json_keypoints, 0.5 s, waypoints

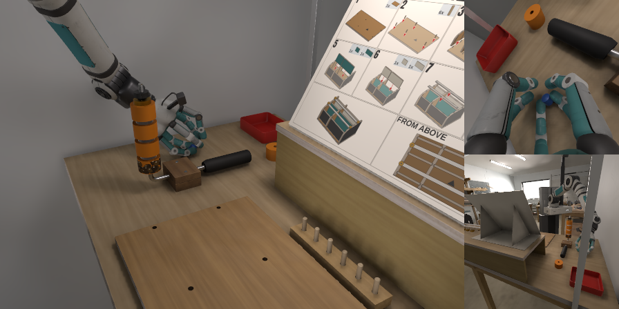R 748 -146 29, 34 -65 -68, -31 61 -73, 31, tips 0 -23 145, 22 -7 145, 15 17 145, -15 19 145, -22 -7 145. Base. Camera -90 -503 455, 85 26 -45, 29 -96 0
{"arm": {"points": [707.5, -68.8, 111.0, 755.9, -161.8, 47.5, 740.1, -131.1, 10.5], "thumb": [0.0, -23.3, 144.9], "index": [21.8, -7.0, 144.9], "middle": [14.7, 17.0, 145.5], "ring": [-15.5, 18.6, 145.3], "little": [-21.5, -7.1, 144.7]}, "base": [0.0, 0.0, 0.000]}

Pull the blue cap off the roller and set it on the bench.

{"arm": {"points": [707.1, -68.3, 113.0, 756.5, -163.2, 51.7, 738.7, -128.8, 10.3], "thumb": [0.0, -27.9, 146.4], "index": [26.3, -8.5, 146.3], "middle": [15.7, 22.0, 146.0], "ring": [-16.5, 22.6, 145.8], "little": [-26.1, -8.6, 146.2]}}
